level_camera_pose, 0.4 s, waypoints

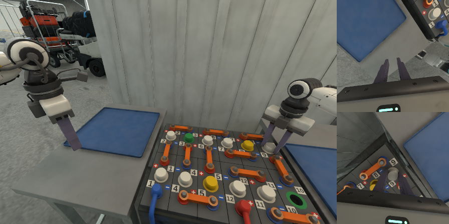R 421 427 394, 0 100 0, 56 0 -83, 36. L -296 312 306, 0 100 0, 73 0 -68, 30. Base. Camera 463, 0 54 84, 100 0 0
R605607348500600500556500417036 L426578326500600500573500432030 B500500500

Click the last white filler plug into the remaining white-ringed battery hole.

R605607349500600500556500417050
